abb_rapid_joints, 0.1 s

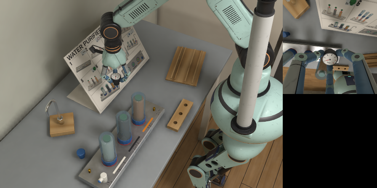R joints -31 26 98 -4 52 147, 430 257 213, -1 -1 -100, -40 -92 1, 35, tips 0 -25 146, 23 13 146, -22 13 146. Torso joints 302. Base. Camera -135 1033 1189, 33 -57 -75, -87 -50 0
MoveAbsJ [-30.8,25.7,98.2,-4.0,51.6,146.9], vmax, fine, tool0;
g_MoveTo 35.1;
Set_thumb [0.0,-25.0,145.6];
Set_index [22.7,12.7,146.0];
Set_middle [-22.3,12.6,145.8];
Set_torso [301.8];
Set_base [0.0,0.0,0.0];

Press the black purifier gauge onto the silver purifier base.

MoveAbsJ [-36.0,28.2,92.9,-3.9,54.1,149.7], vmax, fine, tool0;
g_MoveTo 20.1;
Set_thumb [0.0,-5.9,137.5];
Set_index [-3.3,-1.2,132.0];
Set_middle [2.7,-1.4,131.8];
Set_base [0.0,0.2,0.0];
